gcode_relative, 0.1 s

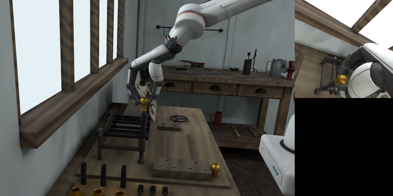R 614 42 247, -2 -4 -100, 96 -28 -1, 23, tips 21 44 176, 34 89 178, 8 89 178, -14 60 80, -31 59 73. Base. Camera 476 891 481, 15 -96 -26, -98 -16 5

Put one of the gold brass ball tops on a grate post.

G91 G1 X0.0 Y-0.8 Z-1.9 A0.0 B0.0 C0.0 S8.8
